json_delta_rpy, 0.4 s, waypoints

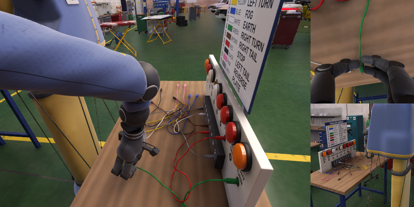R 451 -444 44, -20 8 -98, -33 -94 -1, 3, tips 0 -16 159, 15 6 159, -15 14 160. Base. Camera 624 -799 538, -16 83 -53, 99 16 -6

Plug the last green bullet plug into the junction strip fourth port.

{"arm": {"position": {"x": 1.6, "y": 20.8, "z": 17.8}, "rotation": {"roll": -0.4, "pitch": 0.3, "yaw": -7.5}, "grip": 0.00, "thumb": {"thumb_x": 0.0, "thumb_y": 4.0, "thumb_z": -2.3}, "index": {"index_x": 0.0, "index_y": -2.0, "index_z": -1.1}, "middle": {"middle_x": 0.0, "middle_y": -3.6, "middle_z": -1.3}}}
